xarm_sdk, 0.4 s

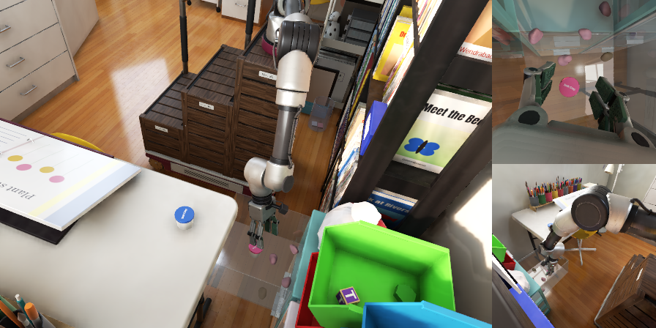R 429 -750 531, 26 -27 -93, -37 -92 16, 72. Camera 473 -1341 1492, -16 67 -73, 94 33 9
arm.set_servo_cartesian([428.9, -749.8, 531.2, 170.2, -19.7, -18.6])
arm.set_gripper_position(549)

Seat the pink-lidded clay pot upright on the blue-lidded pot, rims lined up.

arm.set_servo_cartesian([410.5, -752.5, 491.3, 175.1, -23.6, -25.0])
